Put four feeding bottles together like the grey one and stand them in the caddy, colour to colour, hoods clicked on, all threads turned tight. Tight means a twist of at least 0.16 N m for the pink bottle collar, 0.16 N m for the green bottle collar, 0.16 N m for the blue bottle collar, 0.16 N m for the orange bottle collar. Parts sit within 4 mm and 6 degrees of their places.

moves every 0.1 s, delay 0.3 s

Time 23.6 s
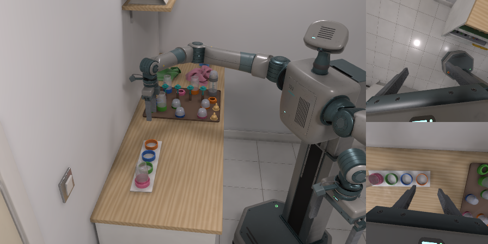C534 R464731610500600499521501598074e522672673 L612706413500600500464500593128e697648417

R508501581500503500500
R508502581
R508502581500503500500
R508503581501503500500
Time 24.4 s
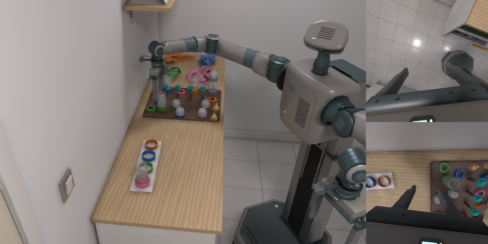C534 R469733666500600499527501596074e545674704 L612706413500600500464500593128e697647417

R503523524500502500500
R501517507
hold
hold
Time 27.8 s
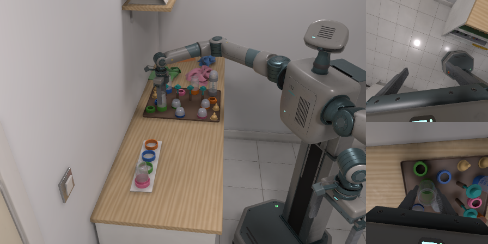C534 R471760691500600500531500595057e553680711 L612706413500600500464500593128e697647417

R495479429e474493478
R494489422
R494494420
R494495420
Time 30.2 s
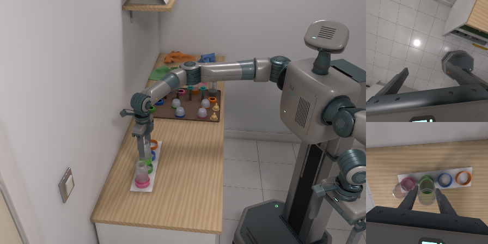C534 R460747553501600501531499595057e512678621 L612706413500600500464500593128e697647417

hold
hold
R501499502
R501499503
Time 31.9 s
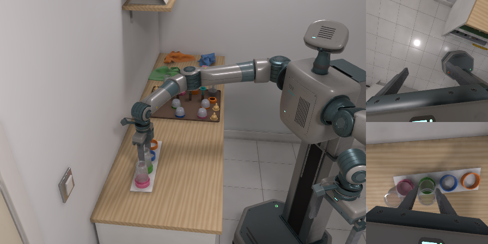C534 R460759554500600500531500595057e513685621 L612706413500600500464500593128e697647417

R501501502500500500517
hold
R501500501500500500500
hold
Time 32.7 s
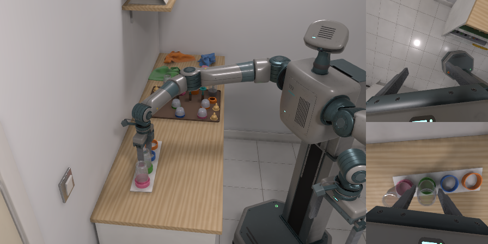C534 R460760554500600500531500595074e513685621 L612706413500600500464500593128e697647417

R501477502
R501455502500501500500
R502440505500502500500
R503433519500504500500
R505439537500506500500
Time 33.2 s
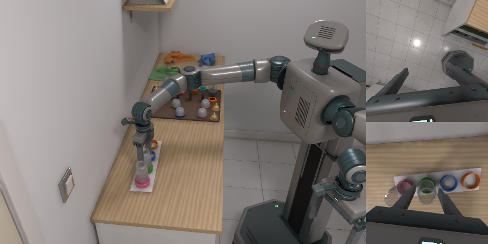C534 R460757554500600500531500595074e513684621 L612706413500600500464500593128e697647417

R506458559500507500500
R507477574500507499500
R508492582500507499500
R509498584500507499500
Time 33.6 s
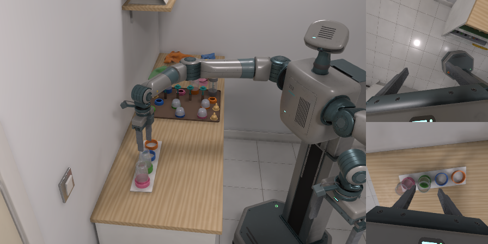C534 R460736559499600500535500594074e512673627 L612706413500600500464500593128e697647417

R509500583500507499500
R509500583500507499500e523499566
R509501583500507499500
R509501584500507500500
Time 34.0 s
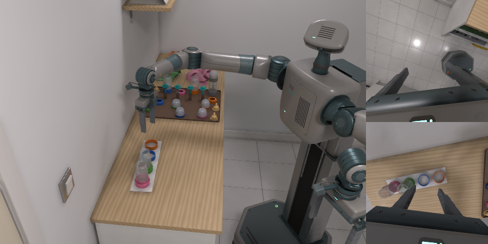C534 R462731585499600500543500591074e515671652 L612706413500600500464500593128e697647417

R509501584500507500500
R509500584500507500500
R509500583500507499500
R509500583501507499500
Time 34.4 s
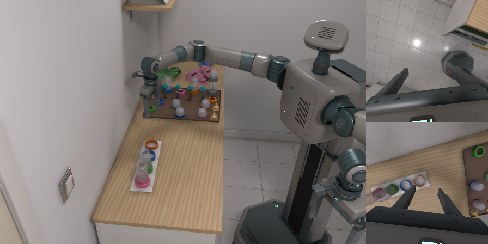C534 R465731613500600500550501587074e524671675 L612706413500600500464500593128e697648417

R509500583501507500500
R509500583501507500500
R509500583500507500500
R509501583500507500500
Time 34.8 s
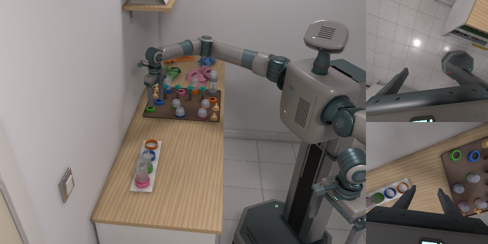C534 R467732642500600499557501582074e535672693 L612706413500600500464500593128e697647417

R508501583500507500500e528498524
R508500583501507500500
R509500583501507500500
R509500583501507500500
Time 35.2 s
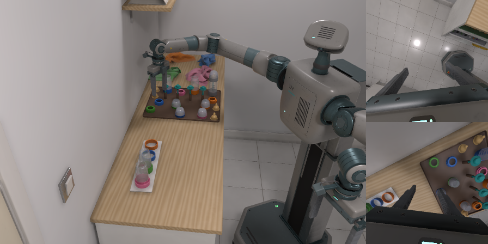C534 R470732670500600499564501577074e547673706 L612706413500600500464500593128e697647417

R509500583501507500500
R509500583501507500500
R509500582501507500500
R509501581501507501500
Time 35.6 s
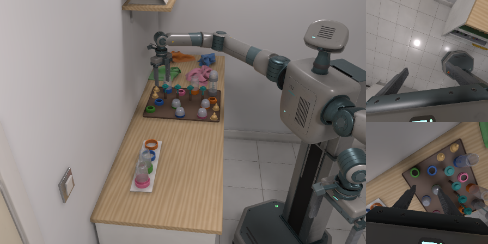C534 R472732699500600499570500572074e556673713 L612706413500600500464500593128e697647417

R508509576501507501500
R507517568501507501500
R505524547501506500500
R503525526501505500500
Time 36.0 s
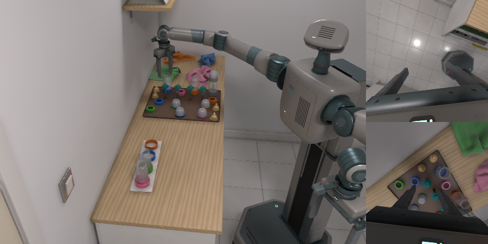C534 R475733728500600499576500565074e558673715 L612706413500600500464500593128e697647417

R500518508
R500508502
hold
hold
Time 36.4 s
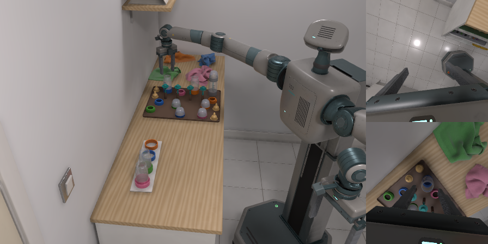C534 R477740746500600499580501560074e554675712 L612706413500600500464500593128e697647417

hold
hold
hold
hold
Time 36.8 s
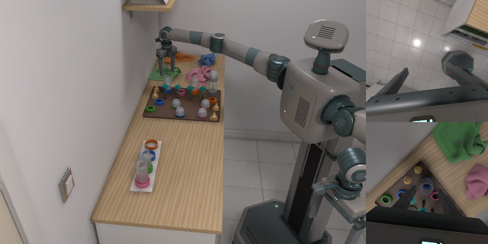C534 R476742747500600499581500559074e554675712 L612706413500600500464500593128e697647417

R501499498
R501499497
hold
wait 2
R502507499
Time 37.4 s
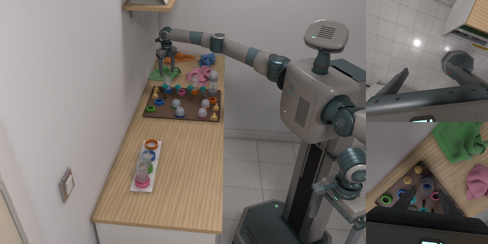C534 R476743746500600500581500559074e554676712 L612706413500600500464500593128e697647417

R503518498501500500500
R503533499
R502542500
R501539500
R501530500
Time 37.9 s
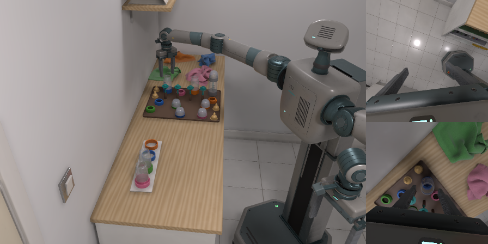C534 R476745746500600500581500559074e555676712 L612706413500600500464500593128e697647417

R502516500
hold
hold
R501499499500500500479
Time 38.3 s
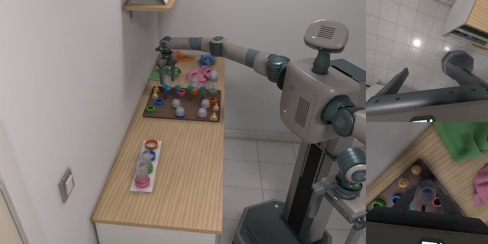C534 R477758746500600500581499559074e554681711 L612706413500600500464500593128e697647417

hold
hold
hold
hold
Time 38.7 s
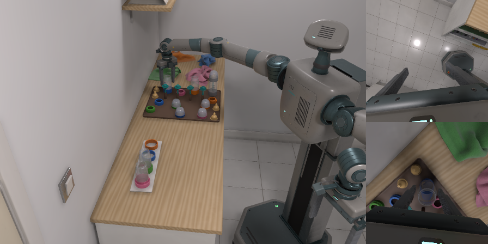C534 R477760746500600500581500559072e554681711 L612706413500600500464500593128e697647417

hold
R501490500
R501478500
R501458499
R501441497
R501430488e506476505 Le499499500
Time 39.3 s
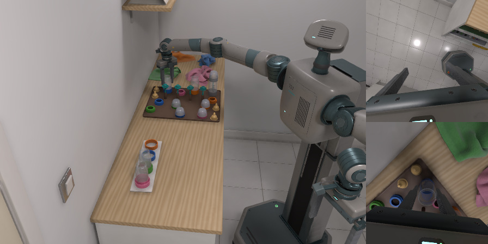C534 R477760746500600500581500559057e554681711 L612706413500600500464500593128e697647417

R500429476
R498441457
R496456441
R495476430
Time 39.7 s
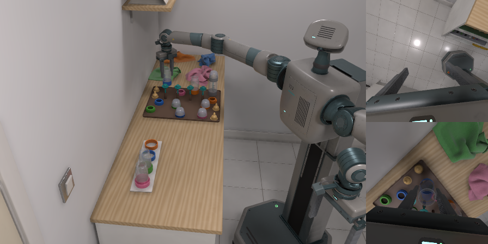C534 R476743745500600500581500559057e556676713 L612706413500600500464500593128e697647417

R494490424499500500500
R494501421
R493506419
R493508419
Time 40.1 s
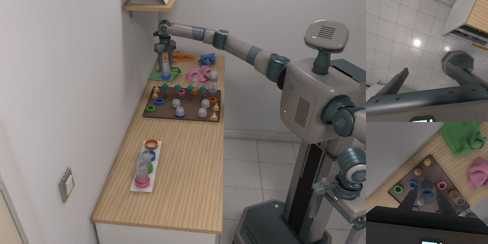C534 R475726727500600501581499559057e558671715 L612706413500600500464500593128e697647417

R494509419e481500485
R494509419e477499482
R494509419e475498479
R493509419
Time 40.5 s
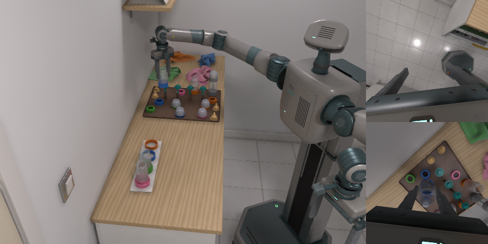C534 R472727701500600501581500559057e556672713 L612706413500600500464500593128e697647417

R494508420
R494508421
R494508421
R493508421
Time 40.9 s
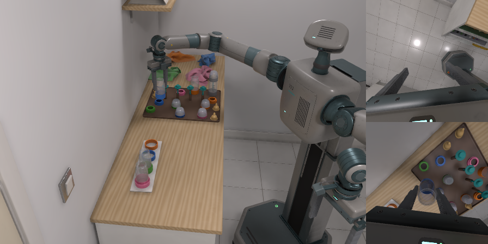C534 R470730673500600501581500559057e548672706 L612706413500600500464500593128e697647417

R494508421
R493508421
R493508422e468502450
R493509422e468502446
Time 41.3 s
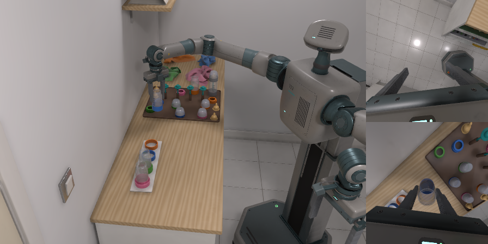C534 R467734645500600501581500559057e536673695 L612706413500600500464500593128e697647417

R494509422e470502443
R494510422e472504440
R494512423
R493515425
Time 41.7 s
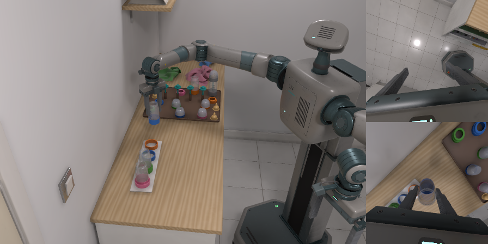C534 R465737618500600501581499559057e525674678 L612706413500600500464500593128e697647417

R494517431
R496517447
R498516466
R499511484
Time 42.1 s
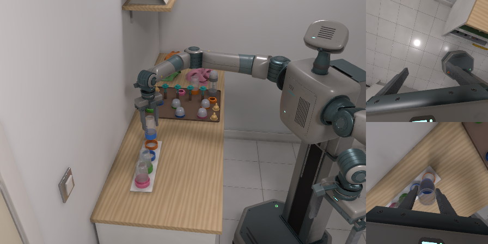C534 R463741591501600501581499559057e516675657 L612706413500600500464500593128e697647417

hold
hold
hold
hold
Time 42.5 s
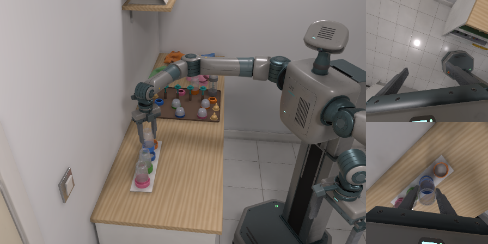C534 R461747576500600501581499559057e513678644 L612706413500600500464500593128e697647417

hold
hold
R501499503
R501499504
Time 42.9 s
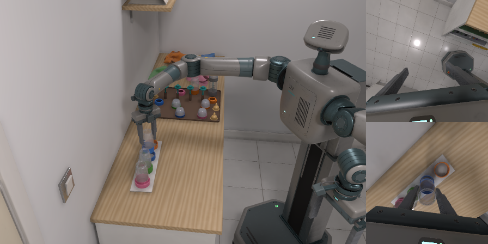C534 R461747576500600500581500559057e513679643 L612706413500600500464500593128e697647417

hold
hold
hold
R501508501
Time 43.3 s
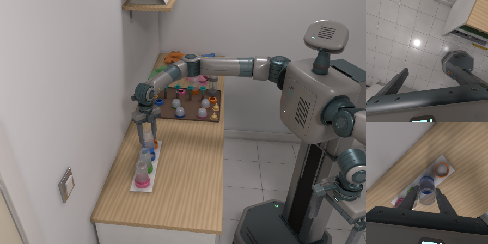C534 R461747576500600500581500559057e513679644 L612706413500600500464500593128e697647417

R501517501
R501527501
R500529501
R500525501
R501517501
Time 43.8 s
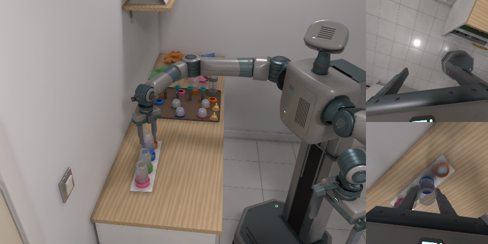C534 R461750576500600500581500559057e514680644 L612706413500600500464500593128e697647417

hold
R501503501
R501501501
hold
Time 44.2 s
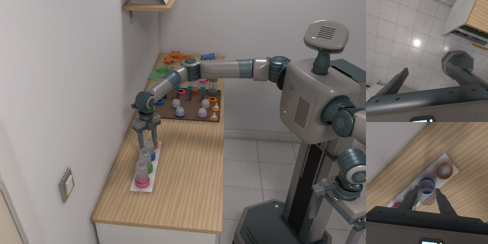C534 R461759576500600500581500559057e514684643 L612706413500600500464500593128e697647417

hold
R500499501
hold
hold
hold
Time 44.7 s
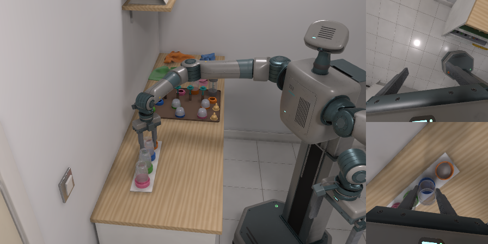C534 R461759576500600500581500559057e514685643 L612706413500600500464500593128e697647417

R501500501500500500517
hold
hold
hold
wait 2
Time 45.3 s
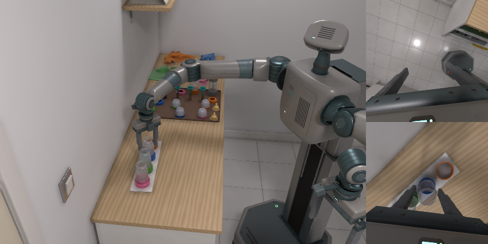C534 R461759576500600501581500559074e514685643 L612706413500600500464500593128e697647417

R501490501
R501478501
R501456501
R502439504
R508433519
R514438537
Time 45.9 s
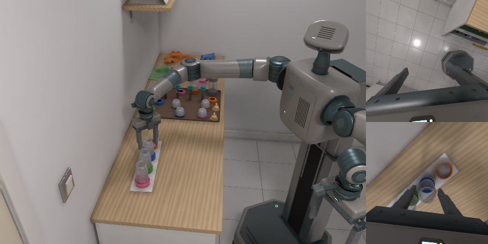C534 R461755576500600501581500559074e514683643 L612706413500600500464500593128e697647417

R521458557
R525476570
R528491577
R530497579
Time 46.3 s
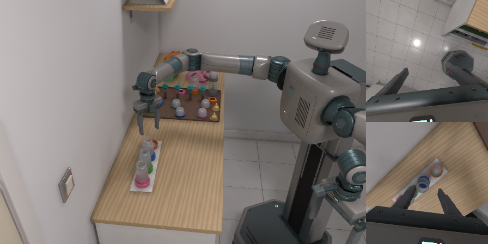C534 R464734583500600500581500559074e514673649 L612706413500600500464500593128e697647417

R530499579
R531500580
R530499580
R530499580e547501559
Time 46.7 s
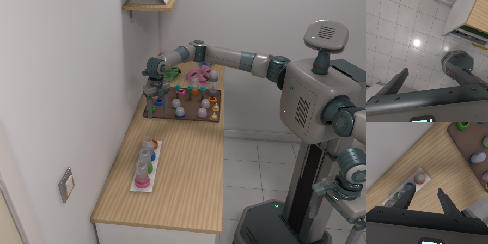C534 R473730609499600500581500559074e523671673 L612706413500600500464500593128e697647417

R530499579e550500555
R530499579e552500551
R530499578e554500546
R530498578
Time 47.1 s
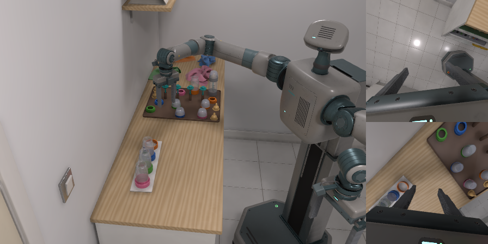C534 R483730636499600500581500559074e538673696 L612706413500600500464500593128e697647417

R530499578
R530498578
R530498579500500500500
R530498578
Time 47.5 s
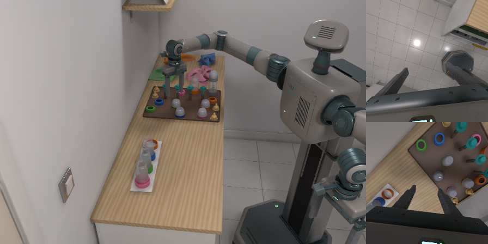C534 R492730663500600500581500559074e557672714 L612706413500600500464500593128e697647417

R530499578
R530499578
R530499578
R530498578e541503512
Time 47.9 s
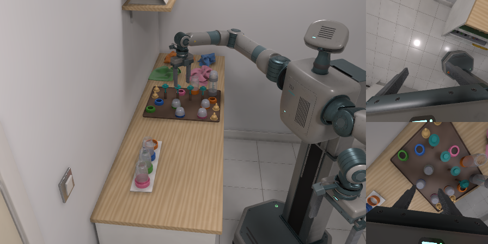C534 R502729690500600499581501559074e576674725 L612706413500600500464500593128e697647417

R530499578e537503510
R529502577e532503507
R527516570e528502506
R523529560e522502504
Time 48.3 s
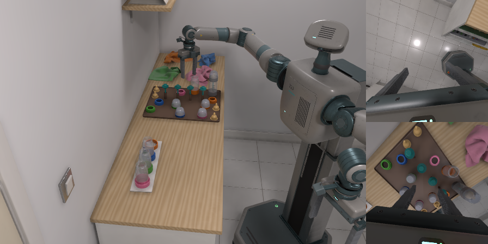C534 R512729717500600499581501559074e593674731 L612706413500600500464500593128e697647417

R516535540e514503502 Le499499500
R509531522e506502501
R503520508e503502500
hold
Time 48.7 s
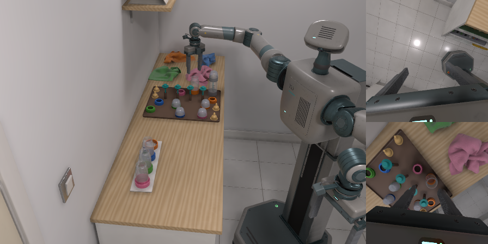C534 R520736741500600499581501559074e604675733 L612706413500600500464500593128e697647417

hold
R502499499
hold
hold
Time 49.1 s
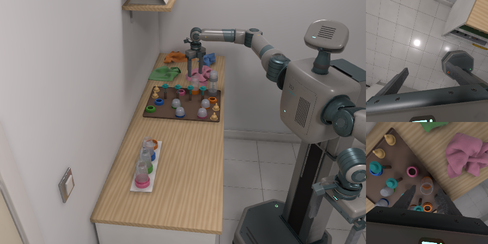C534 R521743744500600500581500559074e606676733 L612706413500600500464500593128e696647417

R501508499
R501519498
R501533498
R501542499
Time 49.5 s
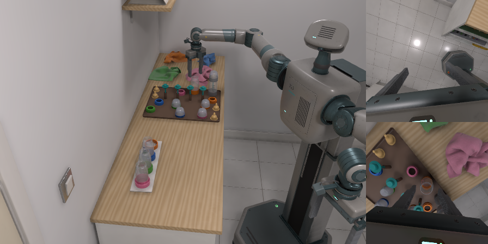C534 R522743744500600500581500559074e606676733 L612706413500600500464500593128e696647417

R501539499e496504499
R501530500
R501517500
hold
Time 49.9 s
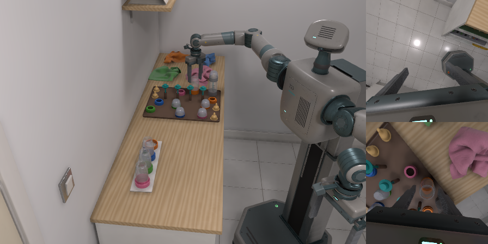C534 R522754743500600500581500559074e605676733 L612706413500600500464500593128e696647417

hold
R501499500500500500480
hold
R501499500
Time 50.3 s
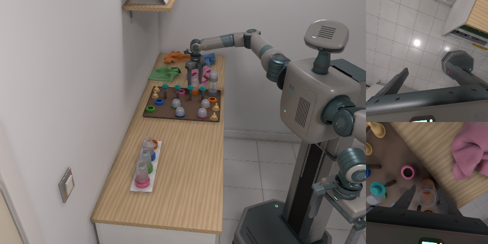C534 R522760743500600500581500559074e604677733 L612706413500600500464500593128e697647417

hold
hold
R501499500500500500495
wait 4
R501499499
hold
hold
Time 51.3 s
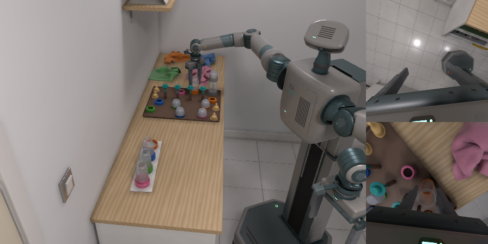C534 R522760743500600500581500559058e604677733 L612706413500600500464500593128e696647417

R502499499
hold
hold
hold
R501490500
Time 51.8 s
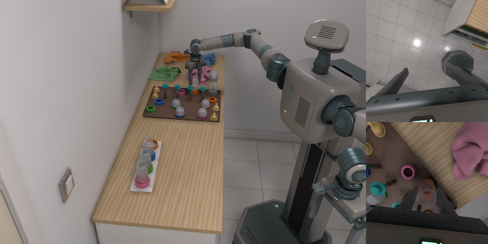C534 R522760743500600500581500559058e604677733 L612706413500600500464500593128e696647417

R500478499
R499459497
R498443493e503499500
R495433484
R490432473
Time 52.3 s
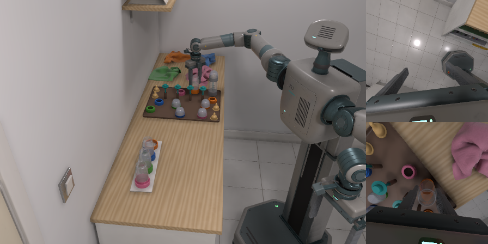C534 R522758743500600500581500559058e605676733 L612706413500600500464500593128e697647417

R484442458
R478456445
R474475435
R472490430
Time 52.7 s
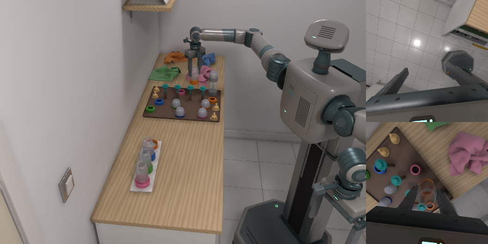C534 R520737739500600500581500559058e605675733 L612706413500600500464500593128e696647417

R472501428
R471506427
R471508427
R471509427
